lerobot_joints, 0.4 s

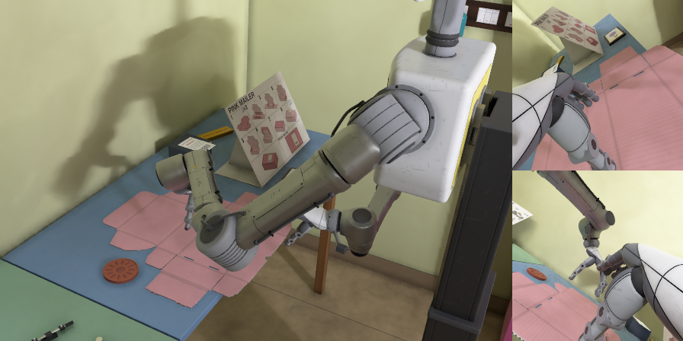R joints 11 23 -88 98 -79 -75 104, 383 38 133, 74 17 -65, 63 14 76, 104, tips 9 -10 133, 25 112 135, 6 113 135, -11 113 131. L joints 37 29 -47 89 67 -60 -35, 618 61 106, 1 -3 -100, -19 98 -3, 98, tips 9 6 133, 25 -108 135, 6 -108 135, -11 -109 131. Torso joints 900. Base. Camera -143 1184 1051, 39 -77 -51, -88 -48 3
{"right_j1.pos": 11.0, "right_j2.pos": 22.8, "right_j3.pos": -87.8, "right_j4.pos": 98.3, "right_j5.pos": -78.9, "right_j6.pos": -75.1, "right_j7.pos": 103.9, "right_grip.pos": 100, "right_thumb_x.pos": 8.8, "right_thumb_y.pos": -10.0, "right_thumb_z.pos": 133.0, "right_index_x.pos": 24.9, "right_index_y.pos": 112.4, "right_index_z.pos": 134.9, "right_middle_x.pos": 6.5, "right_middle_y.pos": 112.8, "right_middle_z.pos": 135.3, "right_ring_x.pos": -11.3, "right_ring_y.pos": 113.2, "right_ring_z.pos": 131.3, "left_j1.pos": 37.2, "left_j2.pos": 28.8, "left_j3.pos": -46.5, "left_j4.pos": 88.9, "left_j5.pos": 67.2, "left_j6.pos": -60.2, "left_j7.pos": -34.7, "left_grip.pos": 95, "left_thumb_x.pos": 9.3, "left_thumb_y.pos": 6.2, "left_thumb_z.pos": 133.5, "left_index_x.pos": 24.7, "left_index_y.pos": -108.2, "left_index_z.pos": 135.3, "left_middle_x.pos": 6.4, "left_middle_y.pos": -108.0, "left_middle_z.pos": 134.9, "left_ring_x.pos": -11.3, "left_ring_y.pos": -109.3, "left_ring_z.pos": 131.3, "t1.pos": 900.0, "forward.pos": 0.0, "left.pos": 0.0, "turn_left.pos": 0.0}

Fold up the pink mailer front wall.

{"right_j1.pos": 10.9, "right_j2.pos": 21.1, "right_j3.pos": -88.1, "right_j4.pos": 89.3, "right_j5.pos": -82.7, "right_j6.pos": -75.0, "right_j7.pos": 111.7, "right_grip.pos": 88, "right_thumb_x.pos": 9.8, "right_thumb_y.pos": -1.8, "right_thumb_z.pos": 133.6, "right_index_x.pos": 24.8, "right_index_y.pos": 103.6, "right_index_z.pos": 135.5, "right_middle_x.pos": 6.5, "right_middle_y.pos": 103.8, "right_middle_z.pos": 135.3, "right_ring_x.pos": -11.3, "right_ring_y.pos": 104.7, "right_ring_z.pos": 131.3, "left_j1.pos": 35.3, "left_j2.pos": 26.9, "left_j3.pos": -47.9, "left_j4.pos": 84.5, "left_j5.pos": 67.1, "left_j6.pos": -57.0, "left_j7.pos": -39.1, "left_grip.pos": 94, "left_thumb_x.pos": 9.0, "left_thumb_y.pos": 6.1, "left_thumb_z.pos": 133.4, "left_index_x.pos": 24.6, "left_index_y.pos": -108.1, "left_index_z.pos": 135.3, "left_middle_x.pos": 6.4, "left_middle_y.pos": -107.9, "left_middle_z.pos": 135.4, "left_ring_x.pos": -11.4, "left_ring_y.pos": -109.7, "left_ring_z.pos": 131.3, "t1.pos": 900.0, "forward.pos": 0.0, "left.pos": 0.0, "turn_left.pos": 0.0}
